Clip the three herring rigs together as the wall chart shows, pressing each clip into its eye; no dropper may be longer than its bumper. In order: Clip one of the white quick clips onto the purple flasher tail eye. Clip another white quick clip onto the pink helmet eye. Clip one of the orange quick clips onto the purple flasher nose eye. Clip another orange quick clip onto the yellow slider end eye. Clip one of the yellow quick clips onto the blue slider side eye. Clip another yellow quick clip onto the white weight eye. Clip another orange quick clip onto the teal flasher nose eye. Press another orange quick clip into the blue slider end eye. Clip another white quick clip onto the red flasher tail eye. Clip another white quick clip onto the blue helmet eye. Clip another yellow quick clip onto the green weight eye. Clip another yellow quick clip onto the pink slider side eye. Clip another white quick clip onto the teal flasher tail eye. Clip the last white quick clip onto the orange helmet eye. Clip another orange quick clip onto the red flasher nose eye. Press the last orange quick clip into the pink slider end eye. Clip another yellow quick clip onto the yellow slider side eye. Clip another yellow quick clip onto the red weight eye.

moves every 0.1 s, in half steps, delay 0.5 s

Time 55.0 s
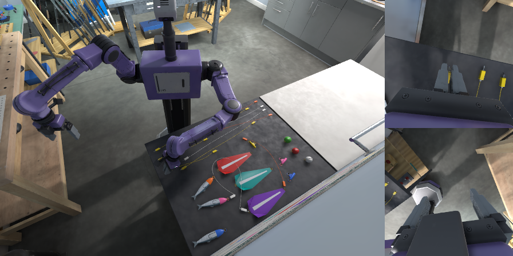C554 R362672358500600500400500495094e413606424 L470725340470594482450500586011e552673400

L636500575502464498500
L638500574502464500500
L640502570502464500500e599502615
L642502564502464500500
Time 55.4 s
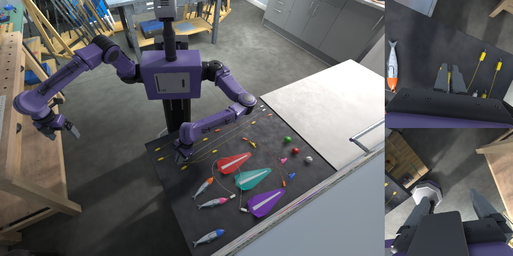C554 R362672358500600500400500495094e413606424 L487717350474594477435500576011e570670406

L645502560502464498500
L647502554502464498500
L647502550502464498500
L649502544502464500500
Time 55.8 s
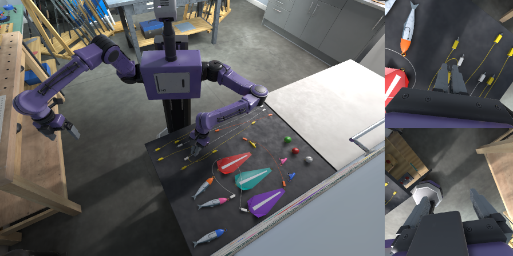C554 R362672358500600500400500495094e413606424 L508717362479594472421500562011e588668420

L651500540502464500500
L653500534502462500500
L653500532502462500500
L653502532502462498500e505490610
